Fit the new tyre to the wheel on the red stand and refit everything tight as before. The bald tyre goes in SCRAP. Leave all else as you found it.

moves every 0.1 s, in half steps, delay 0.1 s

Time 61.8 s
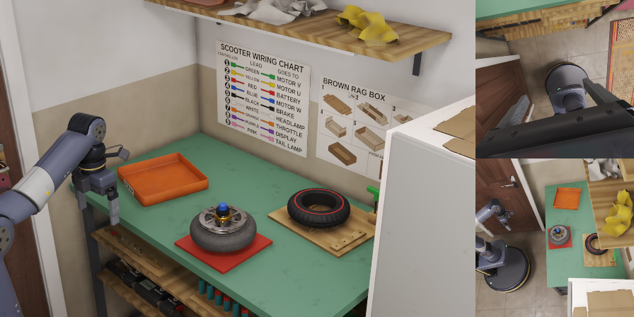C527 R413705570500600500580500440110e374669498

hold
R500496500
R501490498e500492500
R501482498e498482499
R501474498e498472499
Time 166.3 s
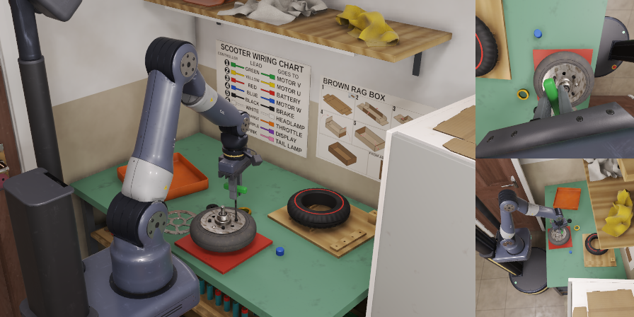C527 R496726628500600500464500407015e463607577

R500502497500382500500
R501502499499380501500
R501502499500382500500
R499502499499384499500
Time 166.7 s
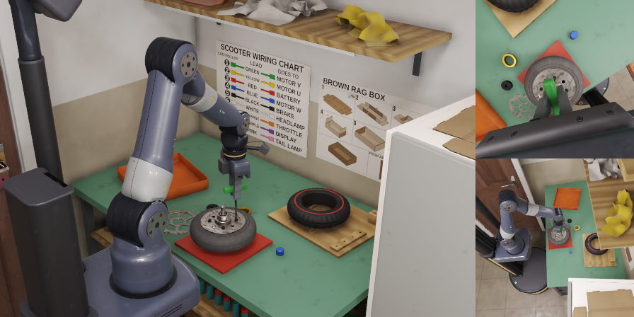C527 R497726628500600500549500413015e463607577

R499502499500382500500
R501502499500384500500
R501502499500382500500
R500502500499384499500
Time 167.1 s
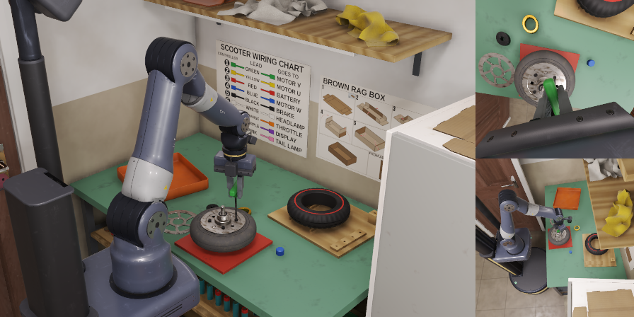C527 R497726628500600500598500482015e463607577

R500502500499382499500
R501502499500382500500
R500502497500382500500
R499502499500382500500
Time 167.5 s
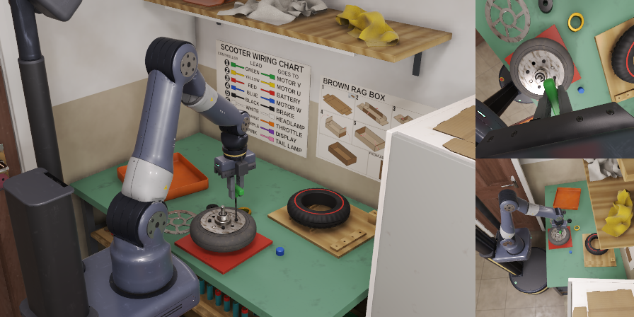C527 R497726628500600500577500563015e463607577

R500502500500384500500
R500502500500382500500
R499502499500382500500
R499502499500382500500
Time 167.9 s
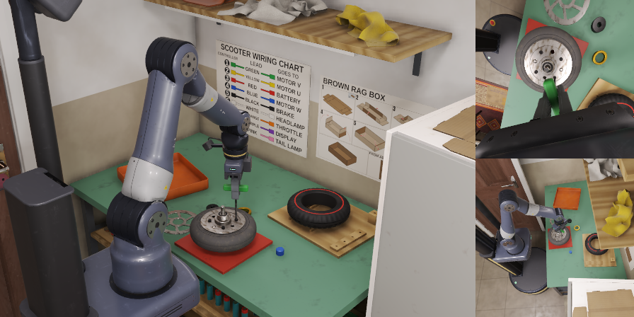C527 R497726628500600500501500600015e463607577

R499502499500392500500
R499502499500430500500
hold
hold
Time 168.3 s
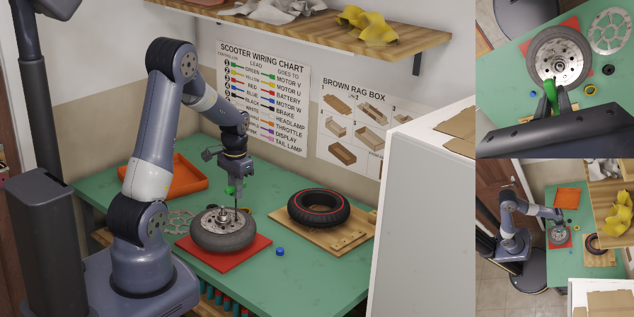C527 R497726628500600500435500576015e463607577

hold
R500494497500504500500
R500488497500518500500
R500488497501558501500
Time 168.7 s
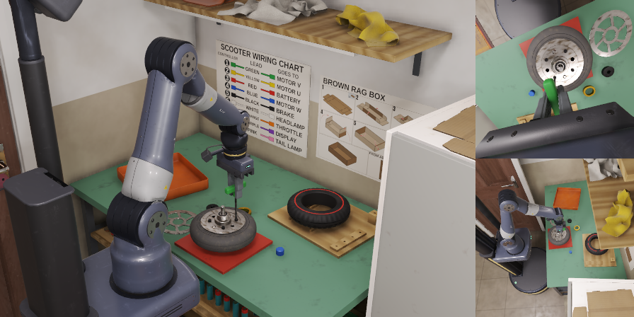C527 R497725628501600500436500577015e463607577

R501494499501596501500
R501498499500612500500
R500500500500616500500
R499500499500618500500
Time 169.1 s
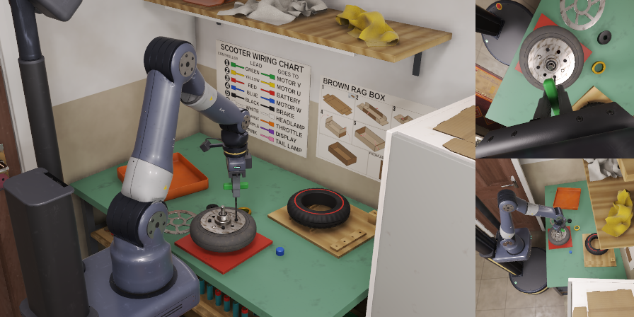C527 R497724628500600500500500600015e462606576

R500500497501618501500
R500498497501616501500
R500498497500616500500
R499498499500620500500
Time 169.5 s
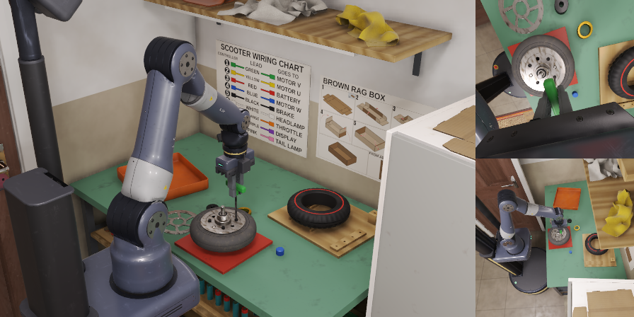C527 R497724628500600500577500563015e462606576

R499500499500616500500
R500500497501618501500
R500498497501618501500
R500498500501616501500
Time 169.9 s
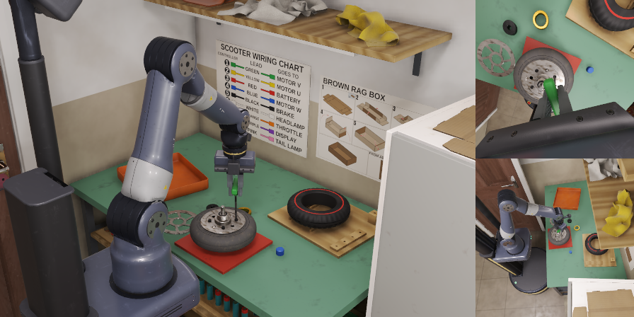C527 R497724627500600500598500481015e462606576

R500498500500618500500
R499500499500620500500
R499500499500616500500
R499498499501618501500
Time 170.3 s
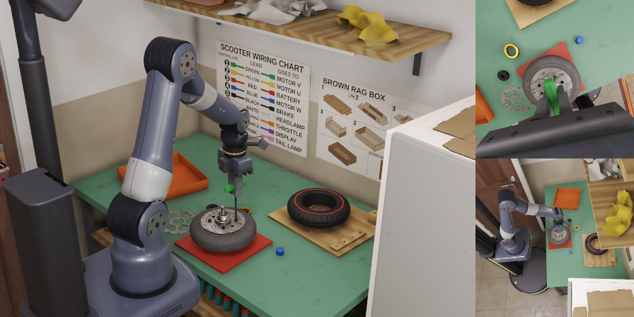C527 R496724628500600500547500412015e462606576

R501498499503616500500
R501498499501618499500
R501500499500618500500
R500500500501618501500
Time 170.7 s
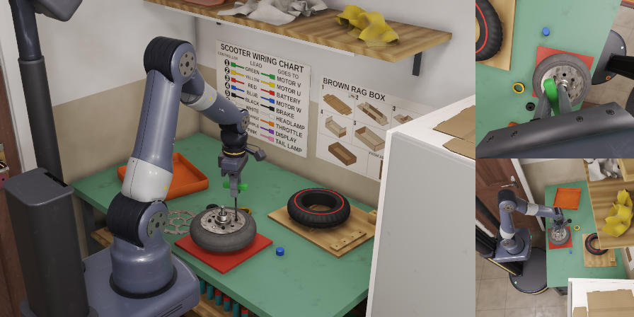C527 R497724628500600500463500407015e462606576

R499500499501620501500
R500500497500618500500
R501502499500608500500
R500506500500568500500
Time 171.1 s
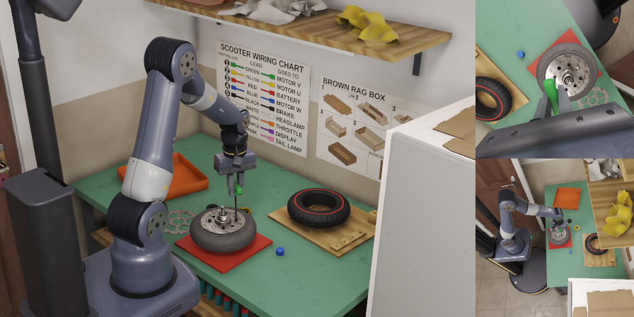C527 R497724628500600500405500470015e462607576

R499508499
R500506497500496500500
R500504497500478500500
R500502497500440500500
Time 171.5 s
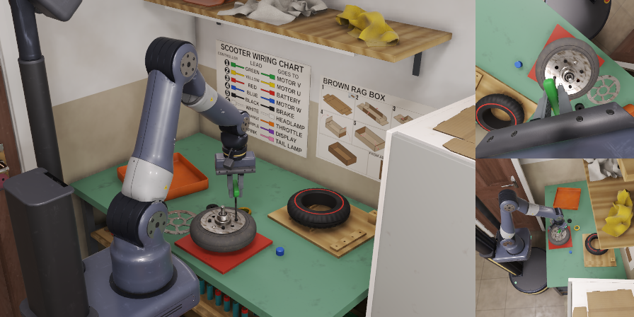C527 R497726628500600500401500486015e463607577

R500502497500402500500
R500502497500384500500
R500502497499382499500
R499502499499382499500
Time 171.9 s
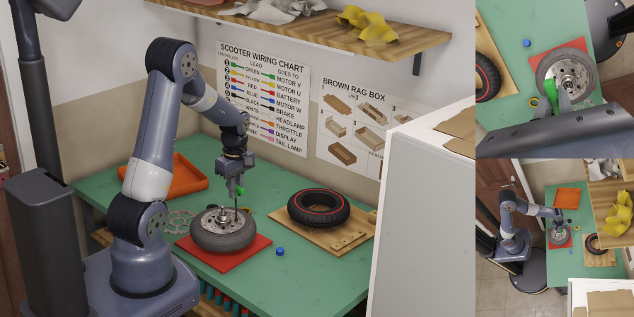C527 R496726628500600500434500425015e463607577

R500502497499382499500
R500502497500382500500
R501502499499380501500
R501502499497380500500
